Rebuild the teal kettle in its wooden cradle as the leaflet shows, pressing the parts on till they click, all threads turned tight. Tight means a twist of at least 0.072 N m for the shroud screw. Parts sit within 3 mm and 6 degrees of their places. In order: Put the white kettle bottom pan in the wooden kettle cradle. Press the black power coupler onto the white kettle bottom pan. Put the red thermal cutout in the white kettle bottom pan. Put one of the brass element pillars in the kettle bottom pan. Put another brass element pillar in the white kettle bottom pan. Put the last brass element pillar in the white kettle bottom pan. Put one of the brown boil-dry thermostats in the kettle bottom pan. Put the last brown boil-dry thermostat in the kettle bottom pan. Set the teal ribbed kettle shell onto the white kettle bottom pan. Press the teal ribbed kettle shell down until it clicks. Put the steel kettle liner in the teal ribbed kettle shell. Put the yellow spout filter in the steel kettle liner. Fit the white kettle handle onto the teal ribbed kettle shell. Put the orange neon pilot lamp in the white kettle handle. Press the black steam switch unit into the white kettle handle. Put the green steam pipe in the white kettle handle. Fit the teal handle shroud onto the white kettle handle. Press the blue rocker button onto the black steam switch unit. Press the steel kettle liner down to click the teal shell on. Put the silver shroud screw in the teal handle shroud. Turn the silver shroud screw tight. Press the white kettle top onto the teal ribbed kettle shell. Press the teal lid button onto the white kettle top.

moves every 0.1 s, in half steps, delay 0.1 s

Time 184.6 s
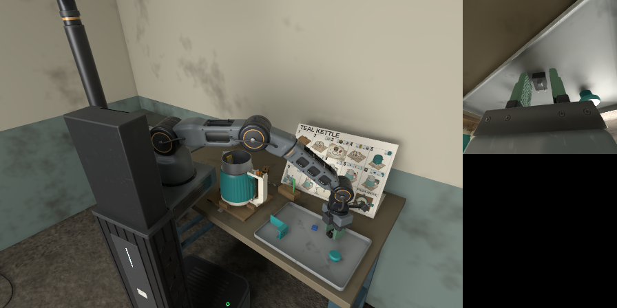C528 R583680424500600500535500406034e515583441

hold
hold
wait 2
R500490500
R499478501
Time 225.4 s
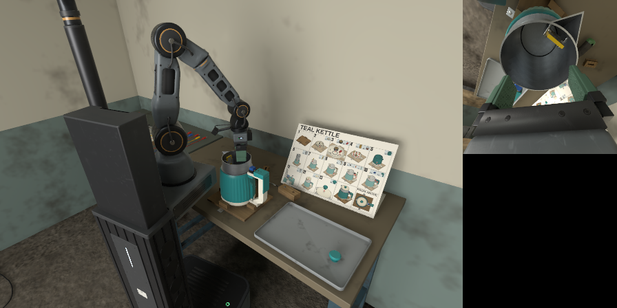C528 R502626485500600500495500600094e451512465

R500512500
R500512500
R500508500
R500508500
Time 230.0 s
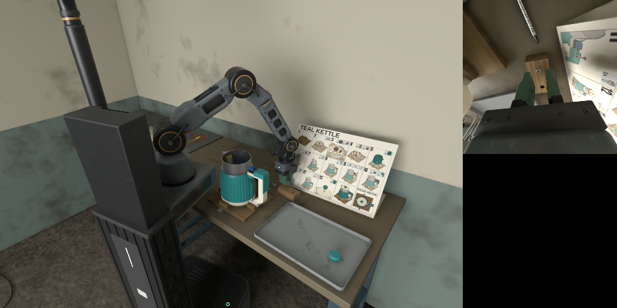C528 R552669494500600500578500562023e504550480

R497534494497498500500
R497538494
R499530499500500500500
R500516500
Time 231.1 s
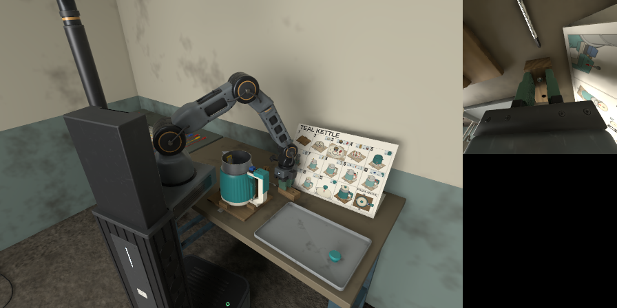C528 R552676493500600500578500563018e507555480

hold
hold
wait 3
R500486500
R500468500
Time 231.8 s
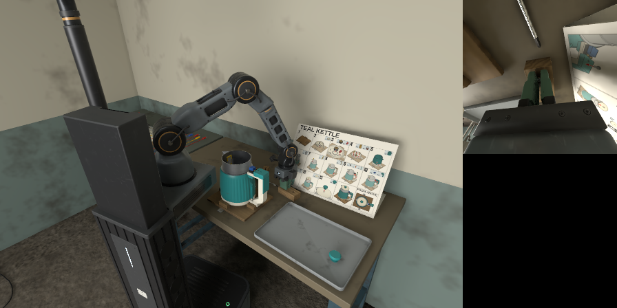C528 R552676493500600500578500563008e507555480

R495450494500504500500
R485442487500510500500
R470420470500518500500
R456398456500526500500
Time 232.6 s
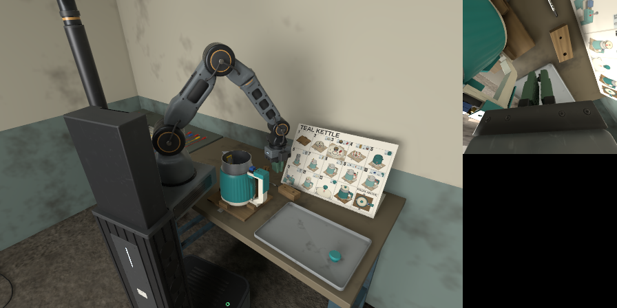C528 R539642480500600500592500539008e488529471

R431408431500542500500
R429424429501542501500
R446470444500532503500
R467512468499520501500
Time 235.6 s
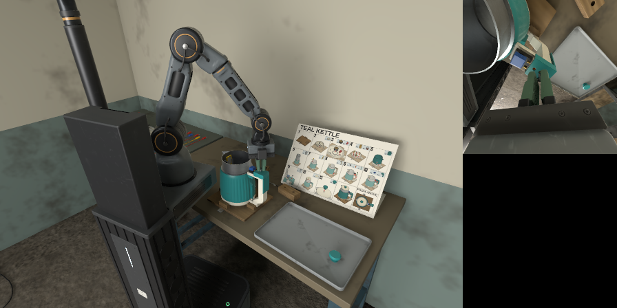C528 R521630462500600500600500504008e466516461

hold
hold
hold
hold
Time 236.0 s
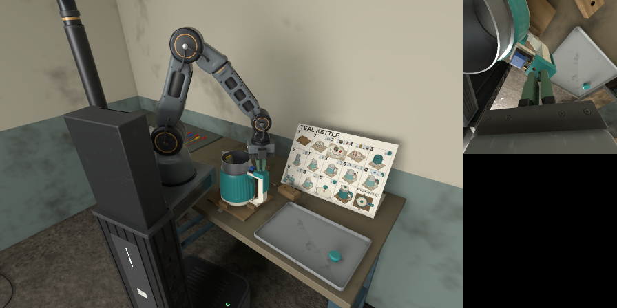C528 R521630462500600500600500504008e466516461

hold
hold
hold
hold
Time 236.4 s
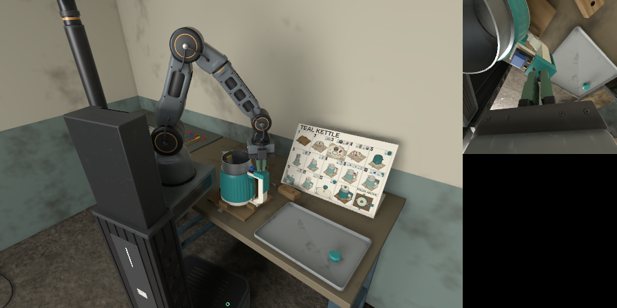C528 R521630462500600500600500504008e466516461

hold
R500504500
R501506499
R501510499
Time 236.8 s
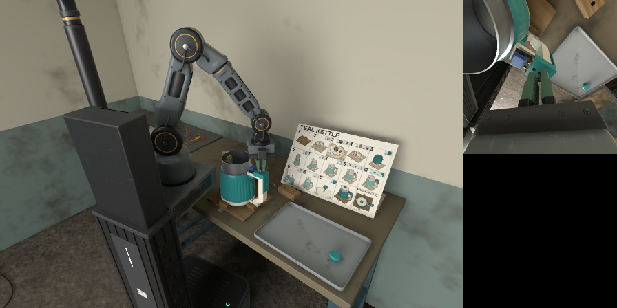C528 R521631462500600500600500504008e466516461

R500510500
R499510501
hold
hold
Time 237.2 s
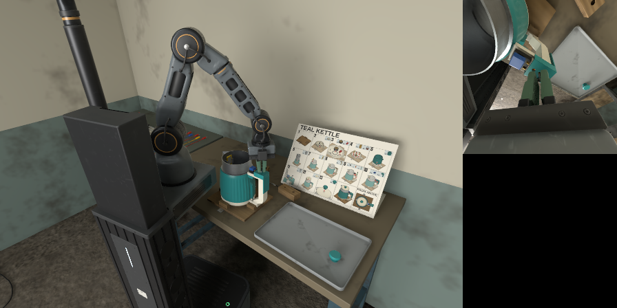C528 R521632462501600500600499504008e467516461

hold
hold
R497500500
R496494501
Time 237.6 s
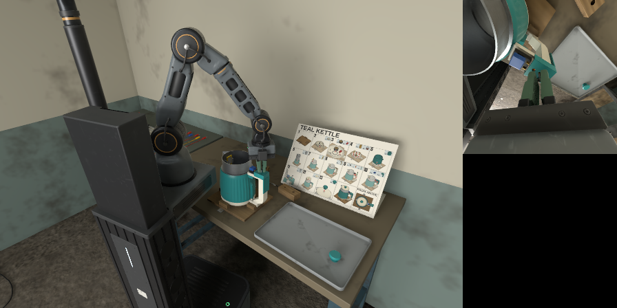C528 R521631462500600500600500504008e467516461

R499492501
hold
hold
hold
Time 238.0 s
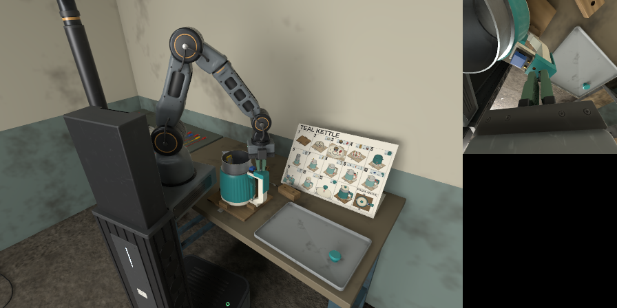C528 R521630462500600500600500504008e466516461

hold
hold
hold
hold
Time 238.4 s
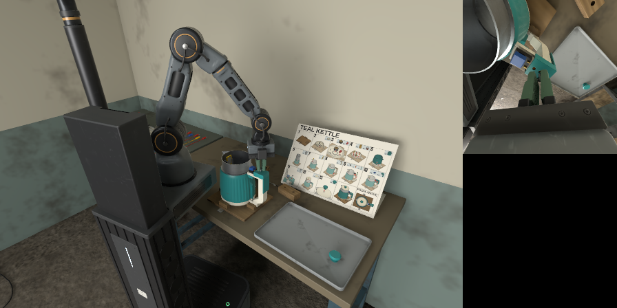C528 R521630462500600500600500504008e466516461

hold
hold
hold
hold
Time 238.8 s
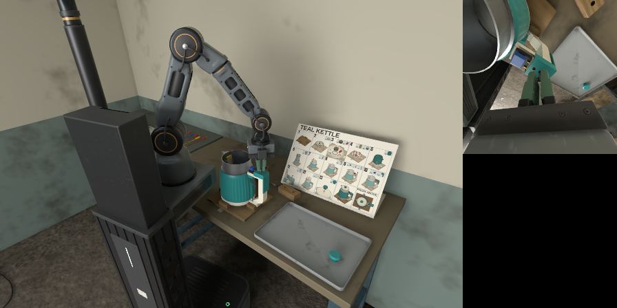C528 R521630462500600500600500504008e466516461

hold
hold
hold
hold
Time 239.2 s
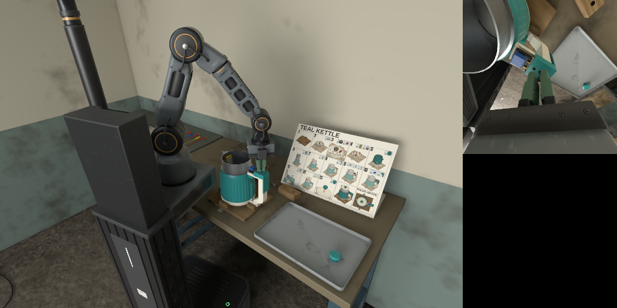C528 R521630462500600500600500504008e466516461

R501504501
R500506503
R500510503
R500512500
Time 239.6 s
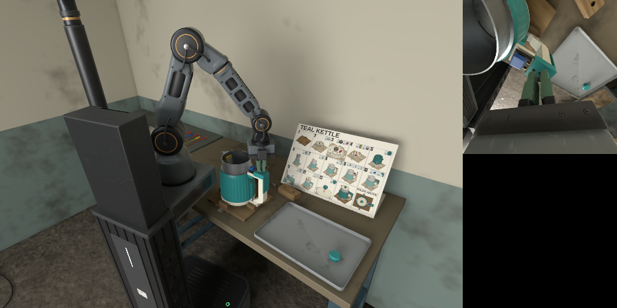C528 R521631463500600500600500504008e467516461

R500508500
hold
hold
hold
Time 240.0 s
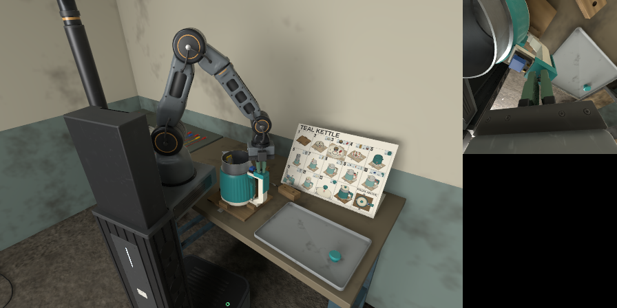C528 R521633463500600500600500504008e468516461

R500504500
R500508500
hold
hold
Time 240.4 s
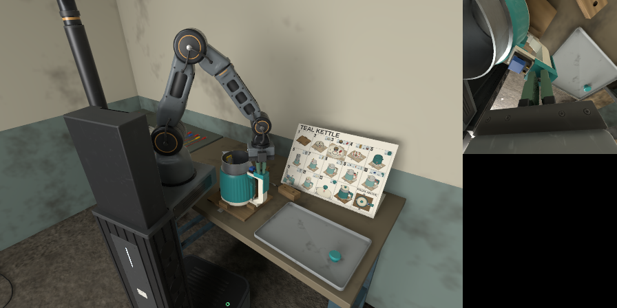C528 R521634463500600500600500504008e469517461

hold
hold
hold
R500502500
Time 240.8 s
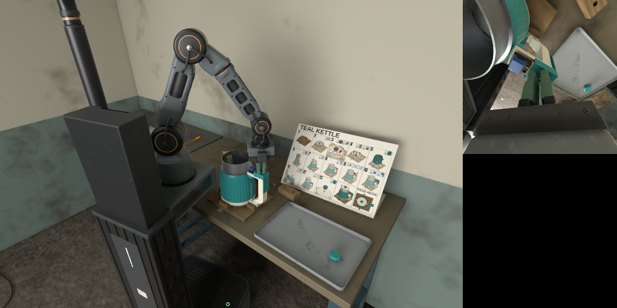C528 R521634463500600500600500504008e469517461

hold
hold
hold
R500504500500516500500
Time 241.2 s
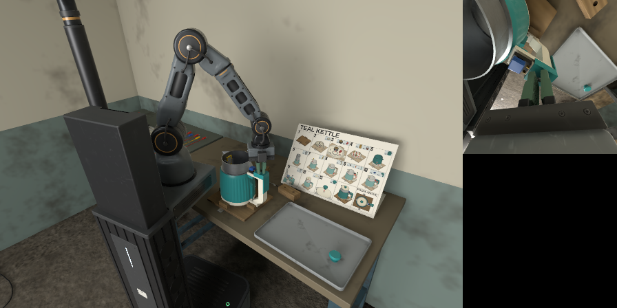C528 R521634463500600500600500504008e469517461

R500504500500538500500
R500504500500572500500
R499502501500598500500
R499502501500612500500
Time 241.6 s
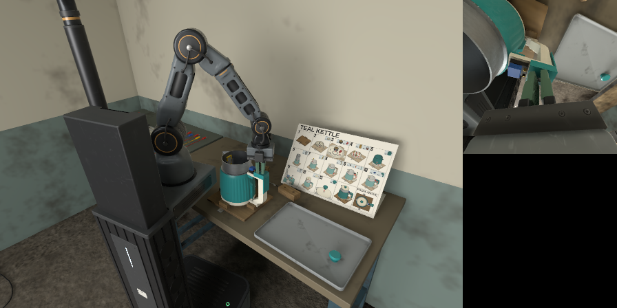C528 R521634463500600500595500468008e469517461

R499504501500614500500
R500504503501614501500
R500502503501616501500
R500502503501616501500
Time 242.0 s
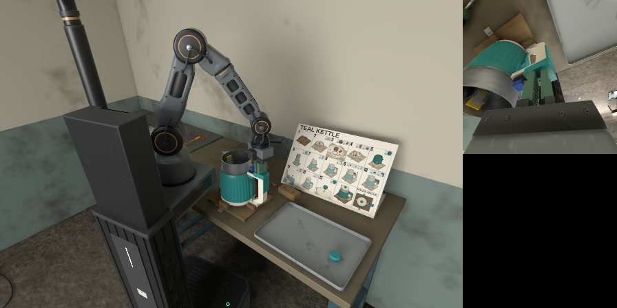C528 R521634463500600500540500408008e469517461

R500502503500614500500
R500502503500614500500
R500502503501616501500
R500502503501616501500
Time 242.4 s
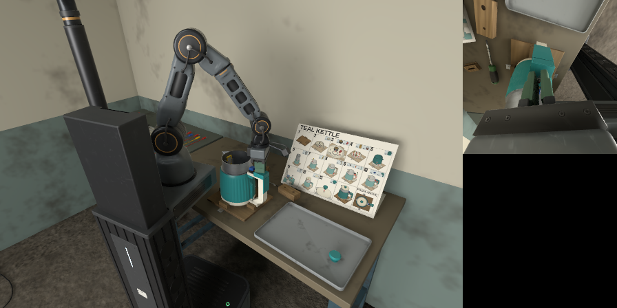C528 R521634463500600500459500409008e469517462

R500502503500616500500
R500502503500614500500
R500502500501614501500
R500502500501616501500
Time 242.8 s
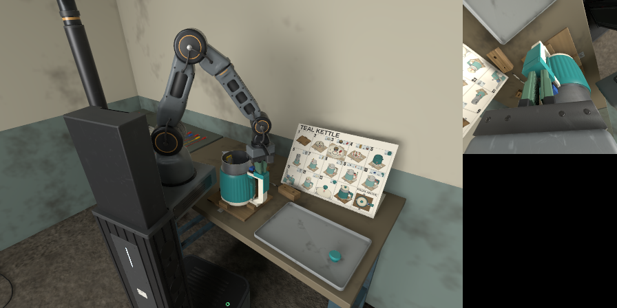C528 R521634463500600500405500469008e469517462

R499502501500616500500
R499502501500614500500
R499502501500614500500
R500502500500614500500
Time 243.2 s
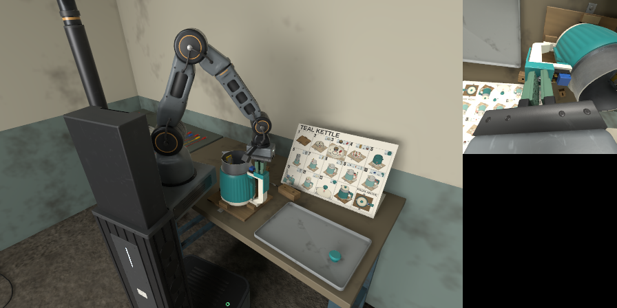C528 R521634463500600500414500551008e469517462

R499502501500610500500
R499502501500584500500
R499502501500552500510
R499502501500510500507
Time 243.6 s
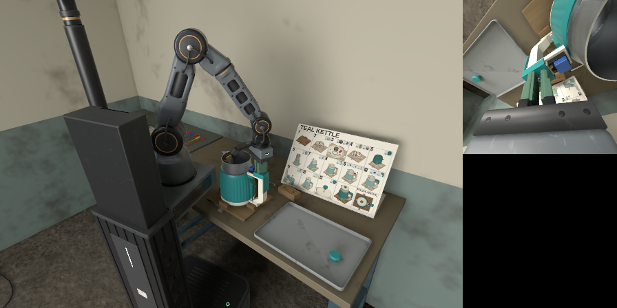C528 R521634463500600500466500594008e469517462

R499502501500472500500
R499500501500432500500
R497500500500400500500
R500500500500386500500
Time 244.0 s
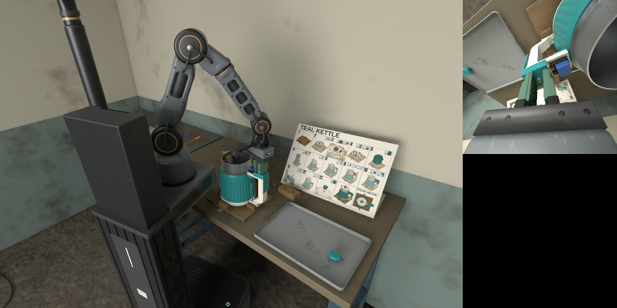C528 R521634464500600500440500580015e469517462

R500500500500384500500
R500500500500384500500
R500500500500384500500
R500500500500386500500
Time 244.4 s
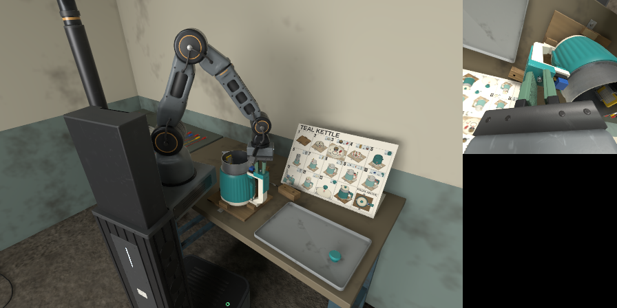C528 R521634464500600500400500508015e469517462

R500500500500384500500
R500500500500384500500
R500500500500384500500
R500500500500386500500
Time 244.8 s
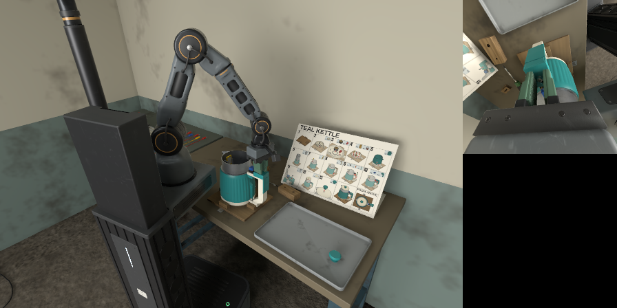C528 R521634463500600500428500430015e469517462

R500500500500386500500
R500500500500384500500
R500500500500384500500
R500500500500384500500
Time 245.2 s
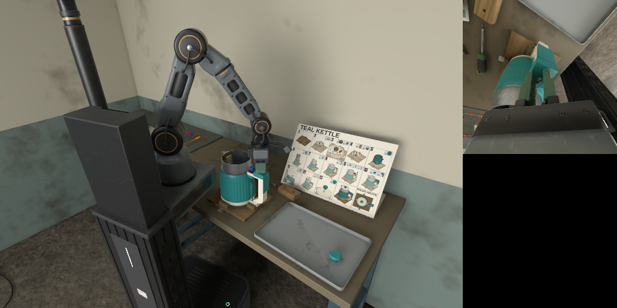C528 R521634463500600500504500400015e469517462

R500500500500384500500
R500500500500384500500
R500500500500384500500
R500500500501384499500
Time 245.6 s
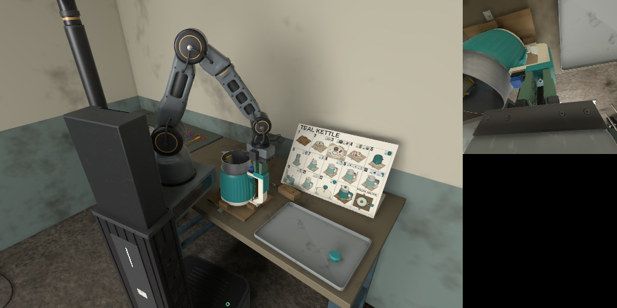C528 R521634463500600500578500437015e469517462

R500500500501384499500
R499500499499386499500
R500500500499384499500
R500500500500384500500
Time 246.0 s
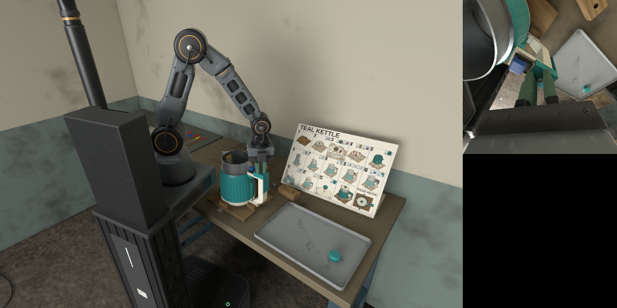C528 R521634463500600500599500516015e469517462

R500500500500386500500
R500500500500386500500
R500500500500390500493
R500500500500414500500
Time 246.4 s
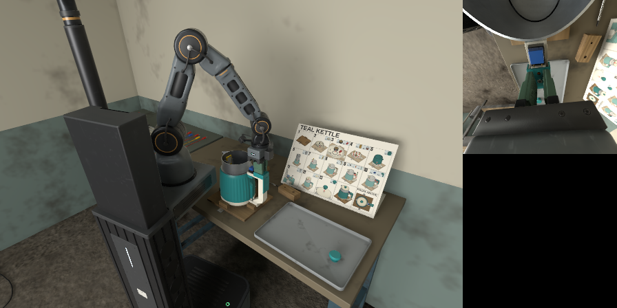C528 R521634463500600500546500589015e469517462

R500500500500444500500
R500500500501472499500
hold
hold
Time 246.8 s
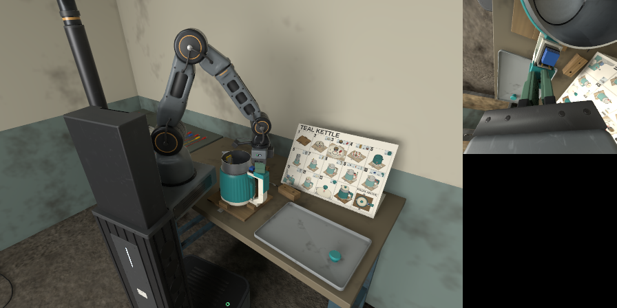C528 R521634463500600500521500598008e469517462

hold
R500500500500500500497
hold
hold
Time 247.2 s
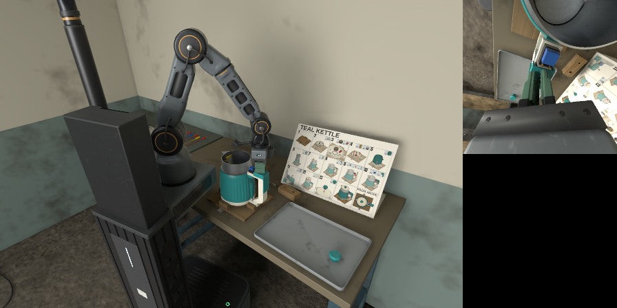C528 R521634463500600500521500598008e469517461

hold
R500500500500518500500
R500500500500540500500
R500500500500570500500
